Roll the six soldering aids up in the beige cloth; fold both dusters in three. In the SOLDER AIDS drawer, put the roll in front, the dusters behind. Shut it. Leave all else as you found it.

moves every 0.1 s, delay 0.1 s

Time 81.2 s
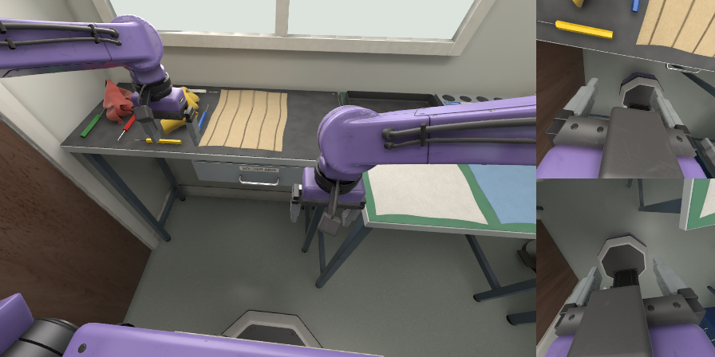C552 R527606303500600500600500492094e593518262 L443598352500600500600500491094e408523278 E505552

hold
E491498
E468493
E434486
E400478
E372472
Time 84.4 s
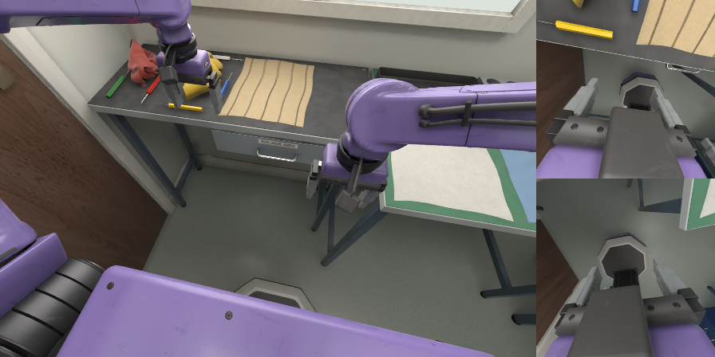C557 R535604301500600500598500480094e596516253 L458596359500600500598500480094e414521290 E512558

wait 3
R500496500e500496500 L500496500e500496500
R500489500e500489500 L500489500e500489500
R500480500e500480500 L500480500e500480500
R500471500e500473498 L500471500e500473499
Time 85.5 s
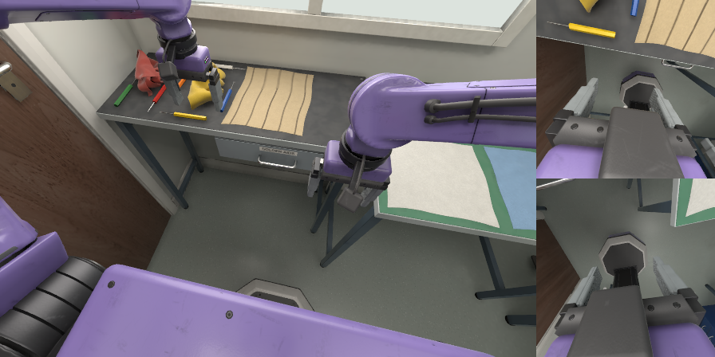C557 R535602301500600500598500480094e596516252 L457594359500600500598500480094e415520289 E512558

R500472500e500472500 L500473500e500472500
R500472500e500472500 L500473500e500472500
R500475500e500472501 L500475500e500472501
R500480500e500475504 L500480500e499475502
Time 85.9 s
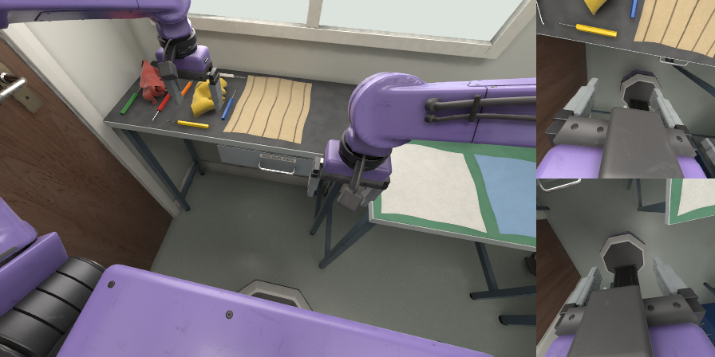C557 R535602301500600500598500480094e596516252 L457595359500600500598500480094e415520289 E512558

Re500483503 L500488500
hold
hold
hold
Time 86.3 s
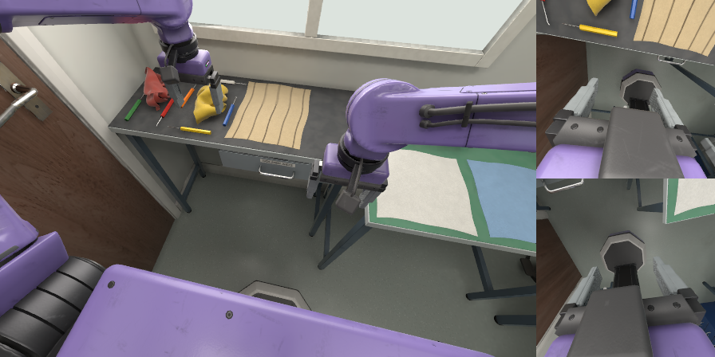C557 R535604301500600500598500480094e596516253 L457596359500600500598500480094e415521290 E512558

B500500501
B500500509
B500500524
B500500542
L498500499 B500500556
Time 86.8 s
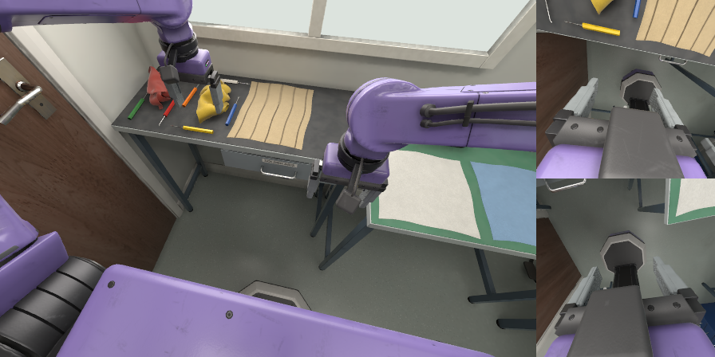C557 R535604301500600500598500480094e596516253 L457596359500600500598500480094e414521290 E512558

R498499500 L497500499 B500500567
B500500574
R499500500 B500500577
B500500575
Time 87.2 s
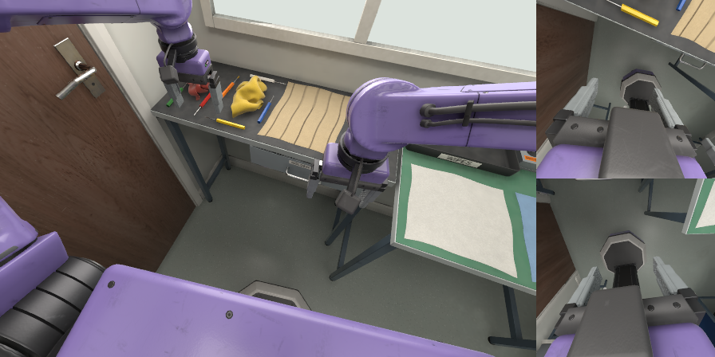C557 R535604301500600500598500480094e595516256 L457596359500600500598500480094e412521287 E512558

B500500570
B500500560
B500500548
R501499499 B500500532
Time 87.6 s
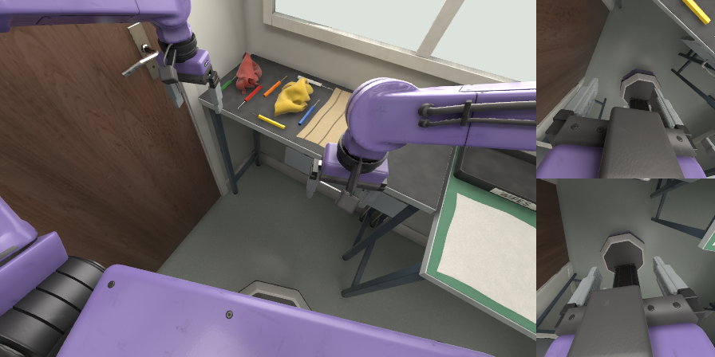C557 R535604301500600500598500480094e596516253 L457596359500600500598500480094e414521289 E512558

L502499500 B500500515
R502500499 L503500500 B506500503
B516500499
B530500499
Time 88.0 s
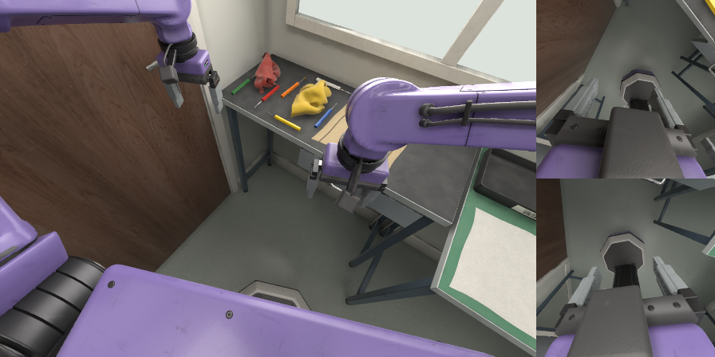C557 R535604301500600501598500480094e596516254 L458596359500600500598500480094e415521291 E512558

B542500500
B553500500
L500501503 B561500501
B566500501
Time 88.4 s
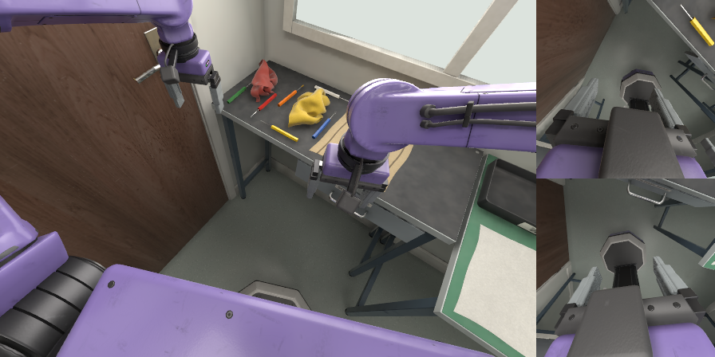C557 R535604301500600500598500480094e596516253 L458596359500600500598500480094e415521290 E512558

B569500501
B570500501
B568500501
B563500501
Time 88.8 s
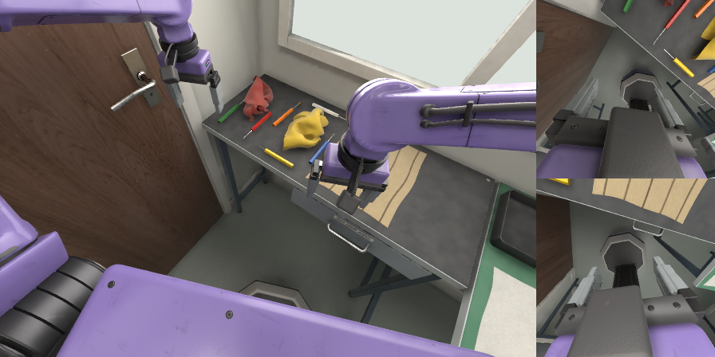C557 R535604300500600500598500480094e597516256 L458596359500600500598500480094e415521293 E512558

R500499499 B555500501
B545500501
B533500500
B520500500
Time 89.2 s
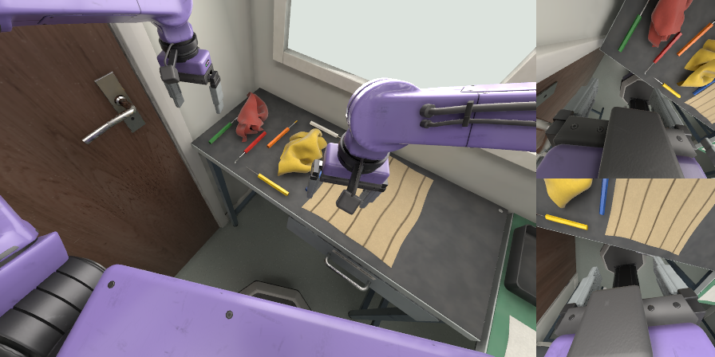C558 R535604300500600500598500480094e596516253 L457596359500600500598500480094e415521290 E512558

B507500498
B500500488
B499500472
L501499499 B500500455
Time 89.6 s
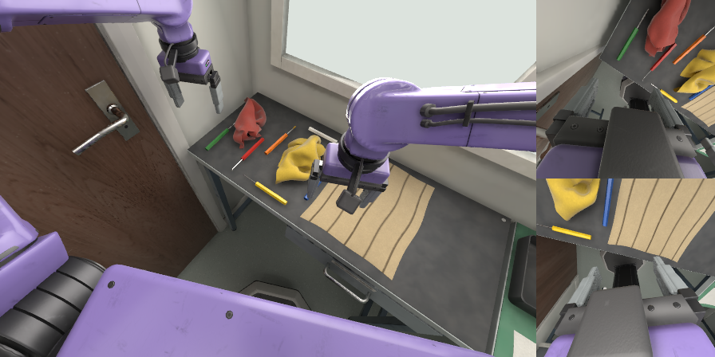C557 R535603301500600500598500480094e597516254 L458596359501600500598500480094e415521290 E512558

R503501501 L503501502 B500500441
L503501502 B500500431
B500500424
B500500423
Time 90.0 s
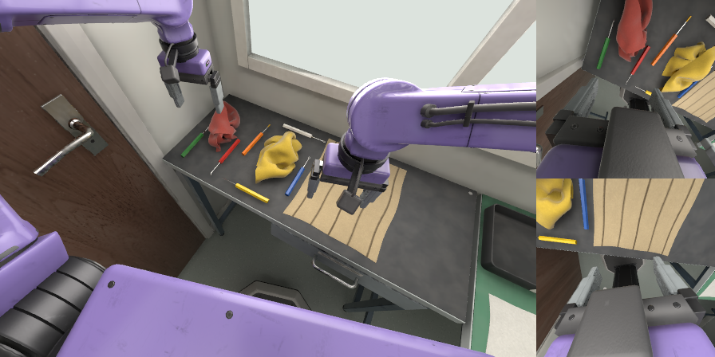C558 R535604300500600500598500480094e597516250 L458596359500600500598500480094e417521291 E512558

L501499499 B500500426
B500500433
B500500444
L499500500 B500500458
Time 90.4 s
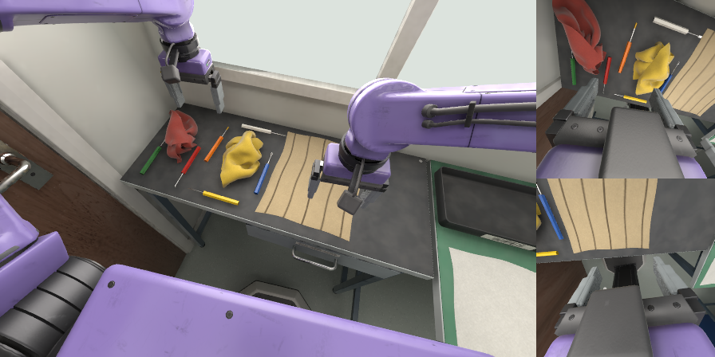C557 R535604300500600500598500480094e597516251 L458596359500600500598500480094e416521291 E512558

B500500475
R498500500 L497500499
hold
R498500501
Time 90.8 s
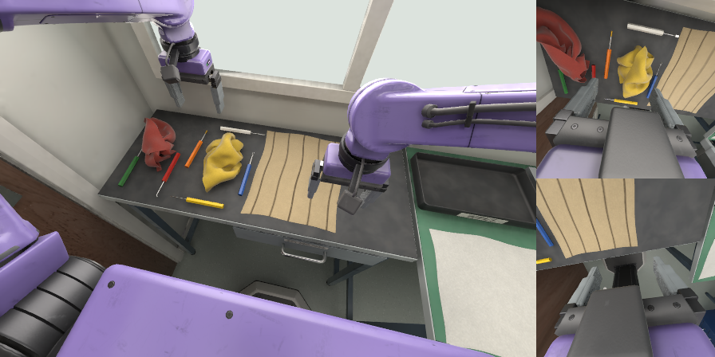C557 R535604300500600500598500480094e596516253 L458596359500600500598500480094e415521290 E512558

L499500500
hold
hold
R515504499 L494511499500500500488
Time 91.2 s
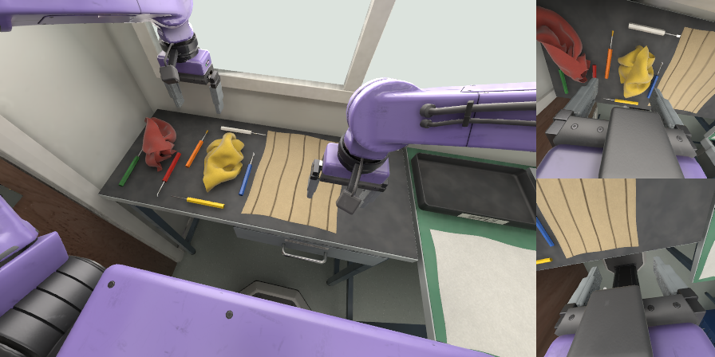C557 R535604301500600500598500480094e596516253 L458596359500600500598500480094e414521290 E512558

R530508498 L488523498500501500477
R543512498 L483533497
R548513497e534516481 L483536496500501500488
R549513497500501500500e534518480 L482536496500501500500
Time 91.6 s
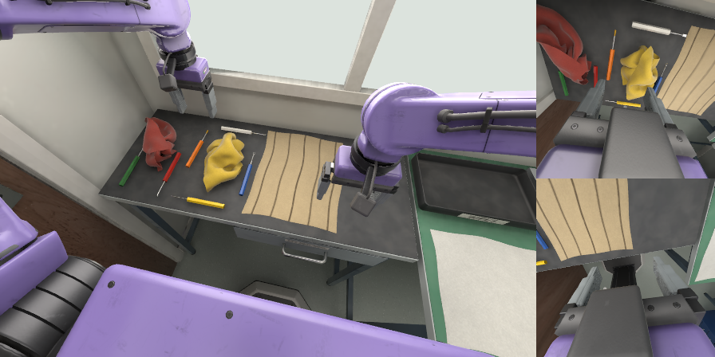C557 R546607300500600500598500480094e604519249 L453604358500600500598500479059e412523290 E512558

R548513497e533520479 L481537496500501500489
R548513497e531521477 L481536496
R548513497e529522477 L481536496500501500488
R549513497e528524476 L481536496
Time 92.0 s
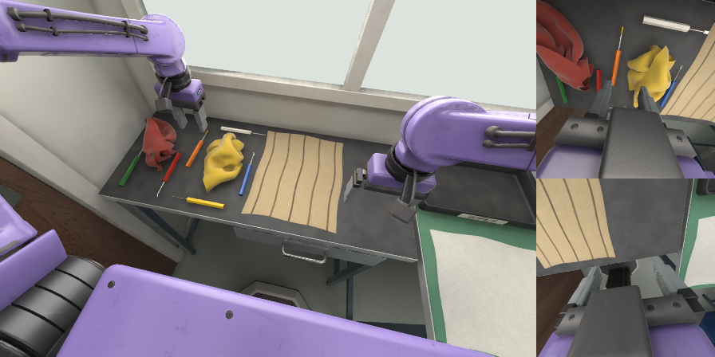C557 R559610300499600500598501479094e615526241 L448614357500600500598500478036e408527291 E512558

R547513497e525523477 L482535496500501500500
R534510498e517517483 L487525497
R519505498e508509491 L492515498
Re502503497 L497505500
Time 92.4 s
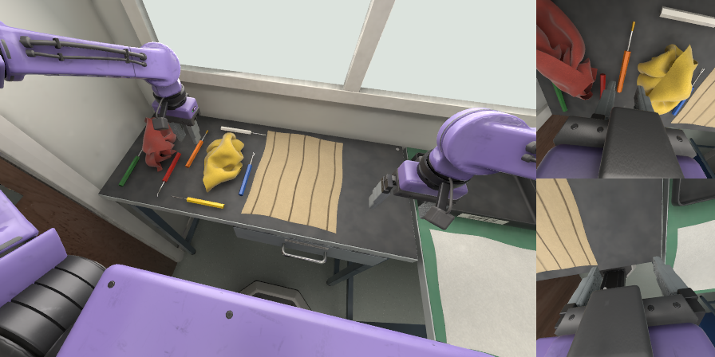C557 R572614299499600500598501480094e621532235 L443625356500600500597500477036e404530293 E512558

R502500500
R501500500
hold
hold
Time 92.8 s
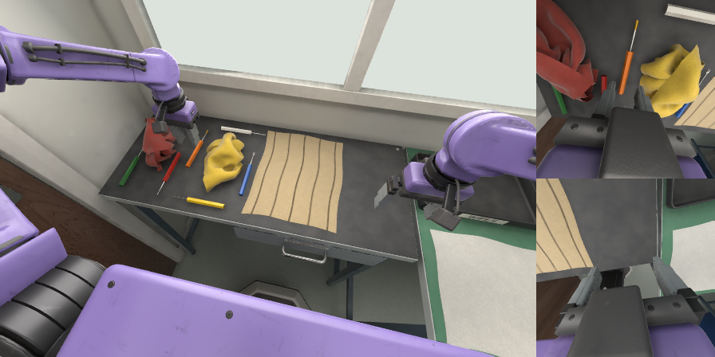C557 R574614299500600500598500479094e621532235 L443625356500600500597500477036e405530293 E512558

hold
L500499500
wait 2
L500509500
L500519500500501500500
L500528500e501512511
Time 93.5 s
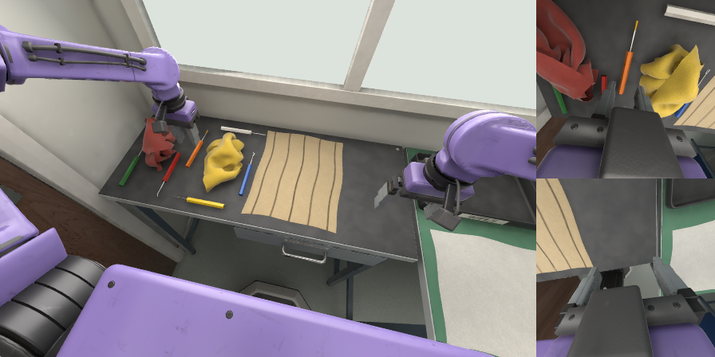C557 R574614299500600500598500479094e621532235 L443626356500600500597500477036e405531294 E512558

L500532501500502501497e501513513
L500532501501501500497
L500530501501501500500
L500522500
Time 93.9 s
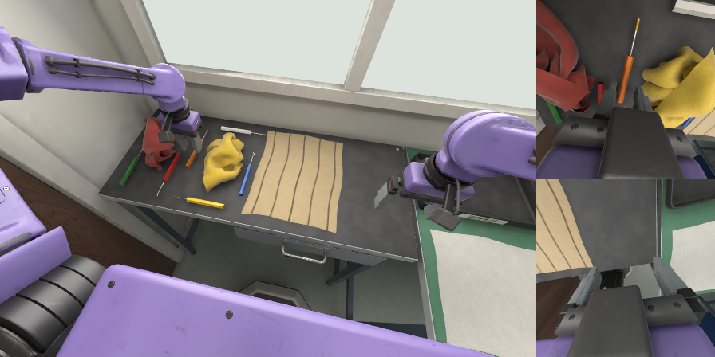C557 R574614299500600500598500479094e621532235 L443636356500600500597500476033e405535298 E512558

hold
hold
L500500500500501500475
hold
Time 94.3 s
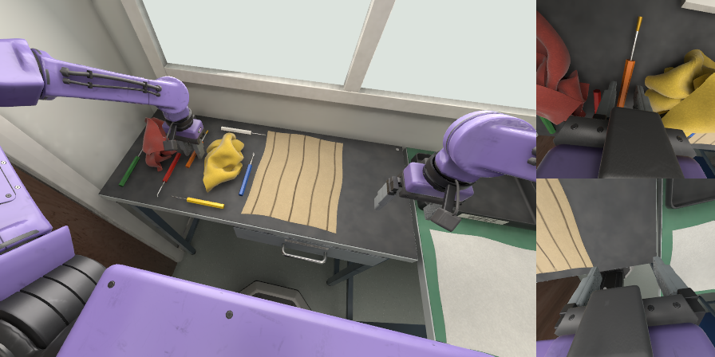C557 R574614299500600500598500479094e621532235 L443640356500600500597500476013e406536299 E512558

L500500500
hold
L500500500500500500495
hold
L500500499500500500504
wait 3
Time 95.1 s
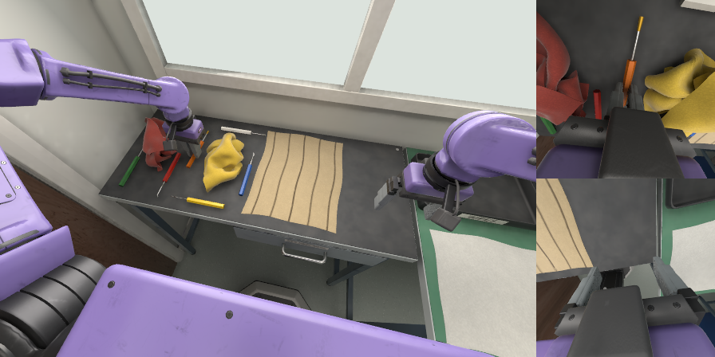C557 R574614299500600500598500479094e621532235 L443641356500600500597500475012e406536299 E512558

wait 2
L502482498500504500500
L504464496500508500500
L510449492500513500500e492483479
L515448488499515500500e493484480
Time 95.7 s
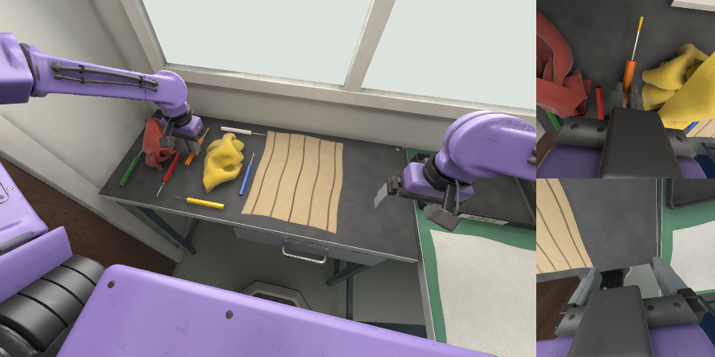C557 R574614299500600500598500479094e621532235 L444632355500600501595500469012e405533295 E512558

L520459486499518500500
L523472486499521500500
L527485485499523500500
L530492484500524500500
